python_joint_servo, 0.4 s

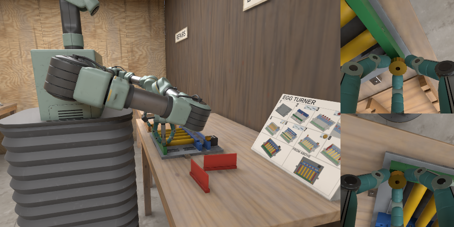R joints 70 1 -81 110 -155 132 161, 343 76 70, 0 0 -100, 25 97 0, 25, tips 0 -21 147, 18 10 147, -17 10 147. L joints 87 80 -100 128 -127 96 -162, 340 386 70, 1 0 -100, -100 3 -1, 25, tips 0 22 146, 17 -10 146, -17 -9 147. Torso joints 409. Base. Camera 170 -808 387, 22 95 -21, 97 -23 -2
right.servo_j([1.214, 0.018, -1.412, 1.923, -2.714, 2.310, 2.815])
right.gripper.move(0.025)
right.move_thumb(0.000, -0.021, 0.147)
right.move_index(0.018, 0.010, 0.147)
right.move_middle(-0.017, 0.010, 0.147)
left.servo_j([1.516, 1.393, -1.738, 2.228, -2.225, 1.669, -2.827])
left.gripper.move(0.025)
left.move_thumb(0.000, 0.022, 0.146)
left.move_index(0.017, -0.010, 0.146)
left.move_middle(-0.017, -0.009, 0.147)
torso.move(0.409)
base.move(0.000, 0.000, 0.000)

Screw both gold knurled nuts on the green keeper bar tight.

right.servo_j([1.324, 0.028, -1.524, 1.923, -2.503, 2.092, 2.205])
right.gripper.move(0.033)
right.move_thumb(0.000, -0.024, 0.146)
right.move_index(0.021, 0.012, 0.146)
right.move_middle(-0.021, 0.012, 0.147)
left.servo_j([1.443, 1.392, -1.657, 2.226, -2.243, 1.696, -2.023])
left.gripper.move(0.031)
left.move_thumb(0.000, 0.023, 0.147)
left.move_index(0.022, -0.012, 0.146)
left.move_middle(-0.021, -0.012, 0.146)
